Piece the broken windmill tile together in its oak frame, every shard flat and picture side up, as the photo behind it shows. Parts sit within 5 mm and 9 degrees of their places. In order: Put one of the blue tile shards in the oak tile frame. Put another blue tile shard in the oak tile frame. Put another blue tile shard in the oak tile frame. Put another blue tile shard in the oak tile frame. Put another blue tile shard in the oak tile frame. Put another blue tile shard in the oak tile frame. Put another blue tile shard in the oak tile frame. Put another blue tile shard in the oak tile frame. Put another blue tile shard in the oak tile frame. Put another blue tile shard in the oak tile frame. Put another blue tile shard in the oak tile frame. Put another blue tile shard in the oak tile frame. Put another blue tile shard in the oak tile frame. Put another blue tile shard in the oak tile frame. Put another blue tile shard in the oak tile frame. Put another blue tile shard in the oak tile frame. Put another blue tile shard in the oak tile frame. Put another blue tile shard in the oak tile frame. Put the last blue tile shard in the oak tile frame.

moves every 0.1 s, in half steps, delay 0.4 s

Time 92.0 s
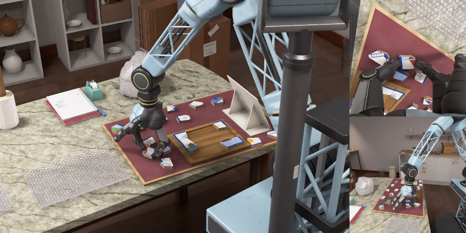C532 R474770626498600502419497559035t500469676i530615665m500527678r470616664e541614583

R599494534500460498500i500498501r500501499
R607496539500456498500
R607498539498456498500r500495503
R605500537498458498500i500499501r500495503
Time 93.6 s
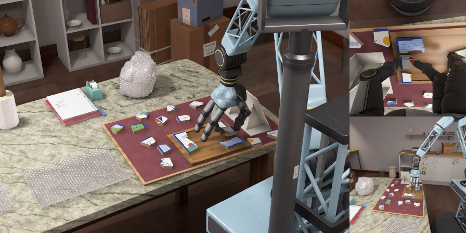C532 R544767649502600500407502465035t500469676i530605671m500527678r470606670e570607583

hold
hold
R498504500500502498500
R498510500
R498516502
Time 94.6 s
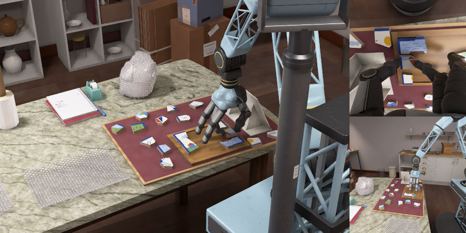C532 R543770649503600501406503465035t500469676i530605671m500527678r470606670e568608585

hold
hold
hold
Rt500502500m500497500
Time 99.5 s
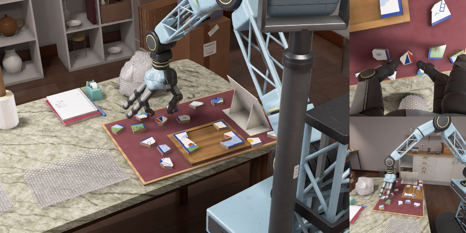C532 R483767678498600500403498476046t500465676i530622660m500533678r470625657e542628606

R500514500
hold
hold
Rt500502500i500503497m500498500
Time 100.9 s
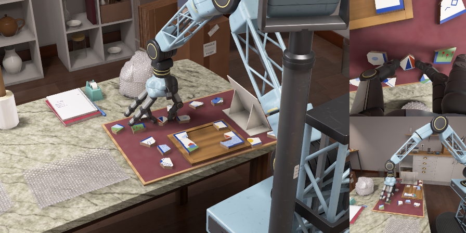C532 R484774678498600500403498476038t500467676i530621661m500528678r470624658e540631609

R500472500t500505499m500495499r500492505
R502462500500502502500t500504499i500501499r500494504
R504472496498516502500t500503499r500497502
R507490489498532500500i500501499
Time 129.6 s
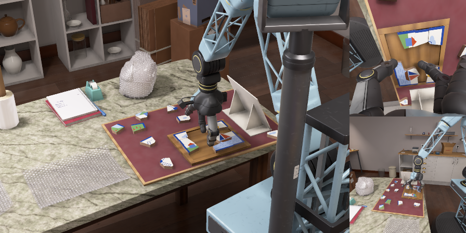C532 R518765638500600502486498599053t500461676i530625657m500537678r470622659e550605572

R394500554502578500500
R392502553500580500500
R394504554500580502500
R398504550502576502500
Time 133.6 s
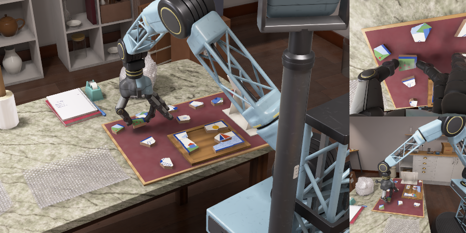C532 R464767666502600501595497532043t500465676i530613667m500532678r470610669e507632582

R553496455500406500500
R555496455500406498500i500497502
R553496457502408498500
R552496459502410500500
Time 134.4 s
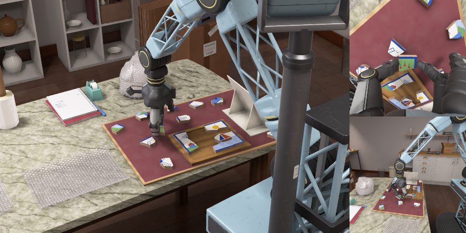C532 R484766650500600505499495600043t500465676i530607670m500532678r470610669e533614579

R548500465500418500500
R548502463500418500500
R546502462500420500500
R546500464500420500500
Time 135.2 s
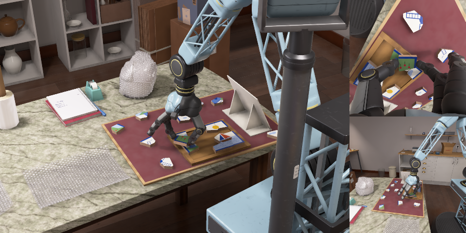C532 R505766632494600502404494528043t500465676i530606671m500532678r470610669e558606578

R522504482498462500500
R511504493498480500500
hold
hold
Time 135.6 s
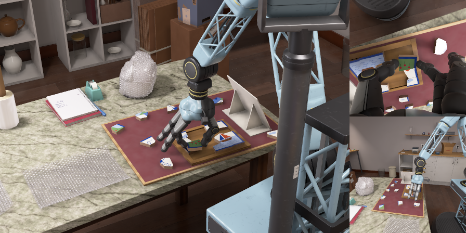C532 R514767625493600499404493471043t500465676i530606671m500532678r470610669e567604577

hold
hold
hold
hold
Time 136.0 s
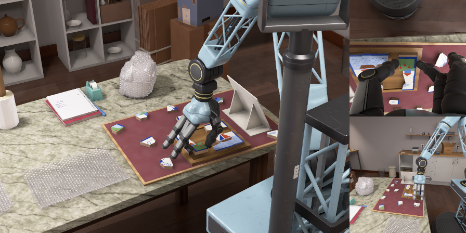C532 R516767623494600497409493459043t500465676i530606671m500532678r470610669e568604577

R498504496
R496510496500498498500
R498516498
R498518498500500500500
R500514498
R500508500
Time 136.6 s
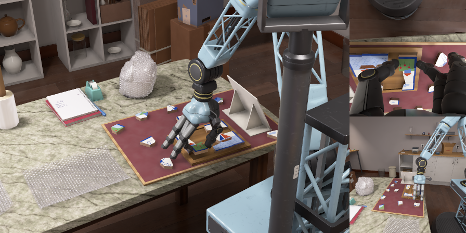C532 R516768623494600497409493459043t500465676i530606671m500532678r470610669e567605578

R498504500
R496502498
R496502498
R498500498
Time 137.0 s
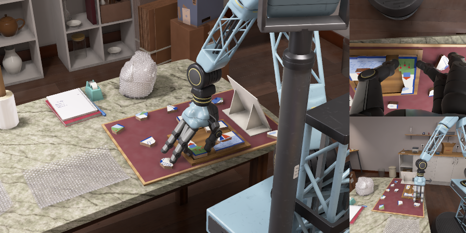C532 R515772623494600497409493459043t500465676i530606671m500532678r470610669e566606581

hold
hold
Rt500503500m500494499r500502498
Rt500501500m500498500r500501499
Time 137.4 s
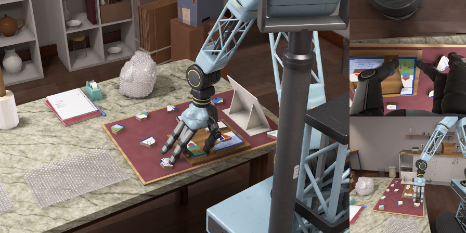C532 R515772622494600497409493459043t500465676i530606671m500532678r470610669e565606581

Rt500499500m500501500r500501500
hold
Rt500499500m500501500
Rt500499500i500501499m500502500r500503498
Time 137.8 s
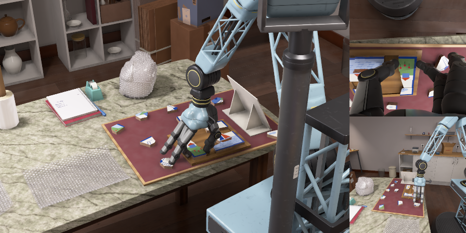C532 R515772622494600497409493459044t500465676i530606671m500532678r470609669e565606581

Rt500498500i500509494m500503500r500508494
Ri500514490r500510492
Ri500514489r500509492
Ri500510492r500508493
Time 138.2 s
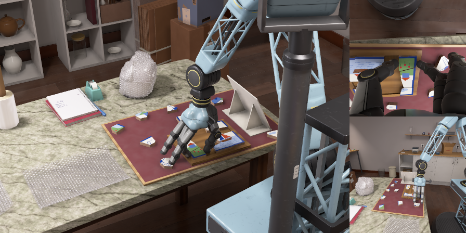C532 R515772622494600497409493459046t500464676i530606671m500533678r470610669e565606581

Ri500506495
Ri500504497r500504497
hold
hold
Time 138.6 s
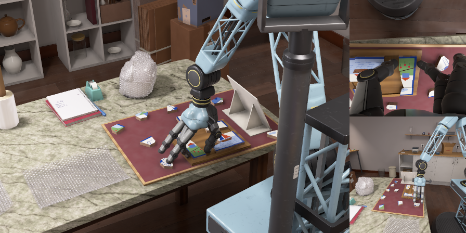C532 R515772622494600497409493459050t500463676i530619661m500536678r470620661e565606581

R500494500t500503500m500496500
R500486500t500503499i500499501m500495499r500498501
R500472500t500502500i500500499m500498500r500499500
R504462500t500501500m500498500r500500499
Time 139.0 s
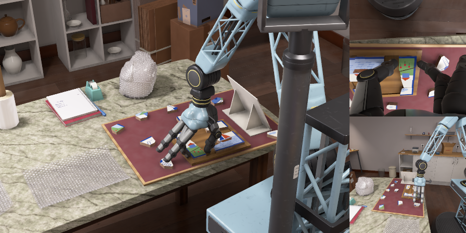C532 R515772622494600497409493459050t500463676i530625657m500536678r470625657e565606581

R522460500500498500500t500504500i500498501m500494499r500498502e515480455
R544462502500494500500t500501500i500503497m500498500r500501499e515478447
R576460508500488498500m500501500e517476435
R601460514502486498500i500508493e519478432
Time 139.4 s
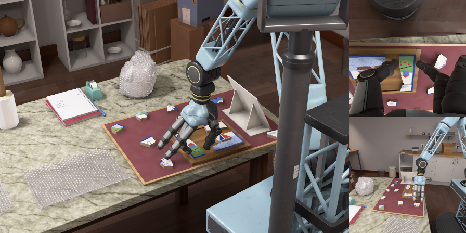C532 R515766622494600497409493459045t500465676i530622660m500533678r470623658e567604576

R618466522502484498500i500505496m500502500e520482444
R628476531500482498500i500505496r500501500e518490466
R627488541500482496500i500501499e515498491
R622498548502482496500e511504513
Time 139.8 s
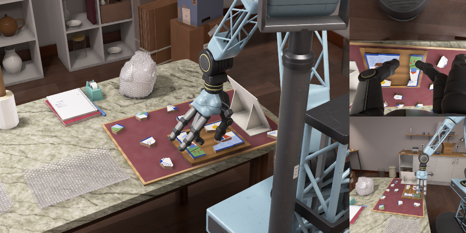C532 R530758624495600498412494452042t500466676i530621660m500531678r470624657e571599562

R621512560502480496500i500501499e506510539
R618522568502480496500e502518561
R605532571502484496500e497524574
R590540567503486494500e496528580
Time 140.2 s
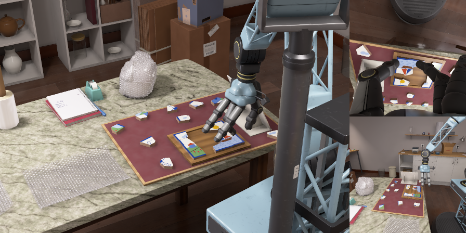C532 R557754631495600497420495440043t500466676i530623658m500532678r470625656e575598559

R565542555503488494500e493528572
R544538539502492496500e488524557
R522524518e489514533
hold
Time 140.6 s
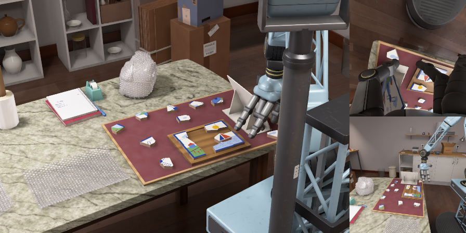C532 R580761645497600498428496430043t500466676i530623658m500532678r470625657e576602574

R500500500
hold
hold
hold
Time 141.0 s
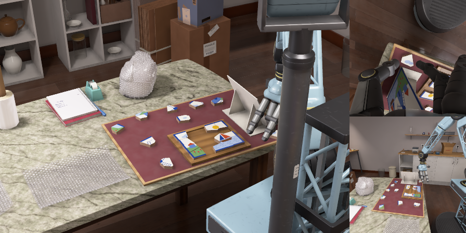C532 R586766650498600498431497428043t500466676i530623658m500532678r470625657e574606582

hold
R493514505
R489530507
R493536507
R498532502
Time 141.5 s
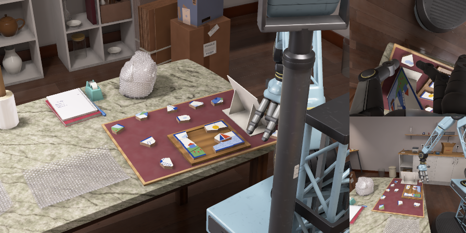C532 R586766651498600499431498428043t500466676i530623658m500532678r470625657e574605581

R500522500
R500514500
R500506500
hold
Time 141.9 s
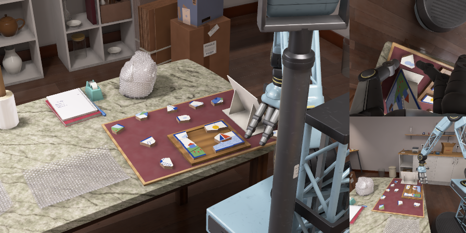C532 R584772652498600498431498428043t500466676i530623658m500532678r470625657e573609588

hold
Rt500503500i500501499m500497500
Rt500504500m500495500
hold
Rt500505500i500502498m500495500
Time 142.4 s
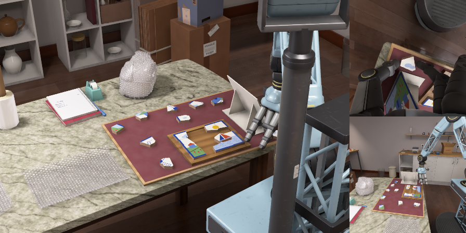C532 R585774652498600499431498428043t500466676i530623658m500532678r470625657e573609589

Rt500505500m500495500
Rm500495500
Rt500502499i500502498m500497499
Rt500504499i500498501m500495498r500496504
R498498498i500496503r500493506
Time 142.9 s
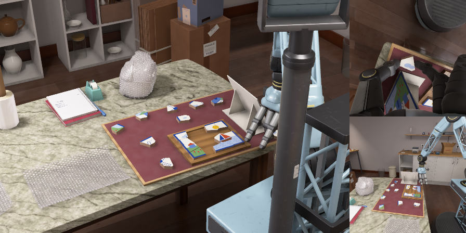C532 R585774652499600499431498428035t500468676i530622659m500526678r470625657e573609589

R498492498t500506499i500495504m500494499r500492507
R500480500t500505499m500495499r500494505
R502466500t500504499
R493448491r500499501
R479430474498504500500
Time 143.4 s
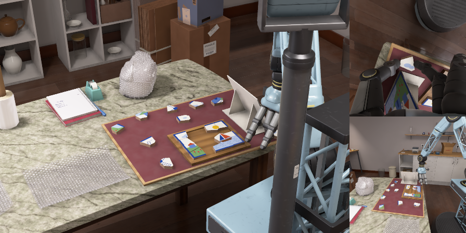C532 R584774652498600499431498428034t500469676i530614666m500526678r470619662e573609588

R458418454498508500500i500504497
R440414440500508500500
R424422436500510500500
R411438443498514500500
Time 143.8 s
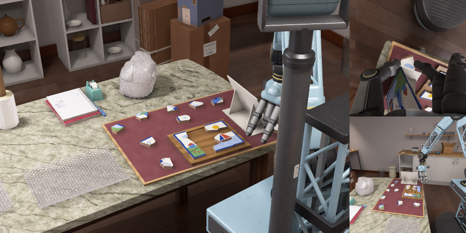C532 R582763649498600498430498429034t500469676i530613667m500526678r470616664e573604578

R403464462498514502500
R401486484498514502500t500504499m500494498
R403510508498514502500i500499500m500493498r500499501
R402534532498514500500i500499501r500498501
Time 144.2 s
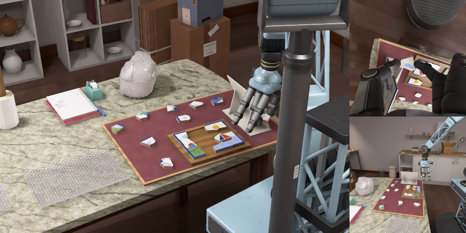C532 R567746637498600499424498435034t500469676i530616665m500526678r470616664e574597554

R409556549498514500500i500499501
R418572558500512502500i500501499
R434580558500508502500r500496503e434544594
R453580548502506502500r500494504e443544583
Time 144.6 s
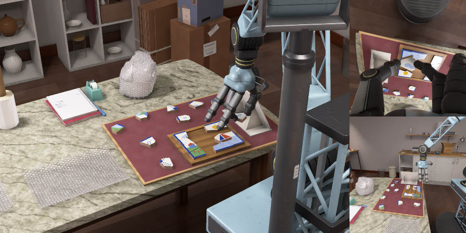C532 R546747638499600499417498444033t500469676i530613667m500526678r470615665e568598558

R472564533502504502500i500498501e464534561
R490532515i500496502r500497501
Ri500496503r500498501
Ri500495503m500494498r500498501
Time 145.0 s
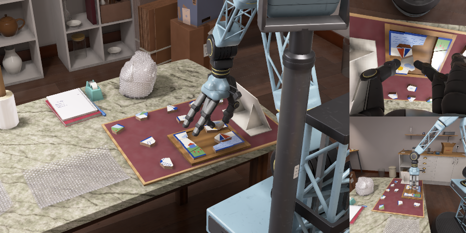C532 R531764649499600498414498450033t500469676i530614666m500526678r470611668e554607578

Ri500497502m500495498r500500501
Ri500500499r500501499
Rm500495499r500502498
Rr500502498
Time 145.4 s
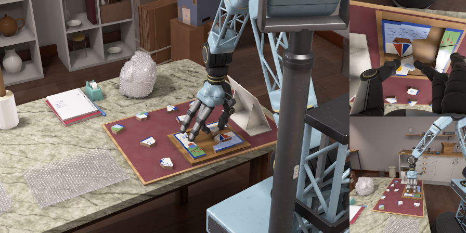C532 R530768651498600498413497450033t500469676i530609669m500526678r470607670e552609582

hold
hold
R500504504502500498500
R499510506
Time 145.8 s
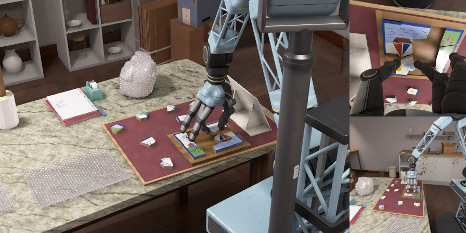C532 R530768651498600499413497450034t500469676i530609668m500526678r470608669e552609582

R500516504502500498500
R500516500
R500514498
R500510500
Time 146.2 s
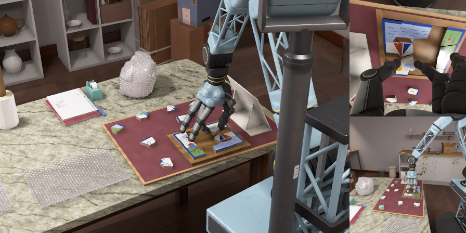C532 R530769652499600500413499450034t500469676i530609668m500526678r470610668e552610583

R502506502
R502502504
hold
hold
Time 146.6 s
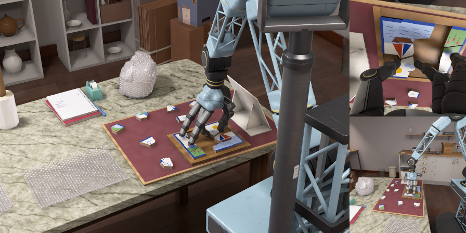C532 R530772652499600500413499450034t500469676i530609668m500526678r470610668e550611584

hold
Rt500502499m500497499
Rt500499500m500499500
Rm500501500
Rt500499500m500501500
Rt500499500m500502500
Rt500498500
Rt500499500i500507495m500503500r500507495
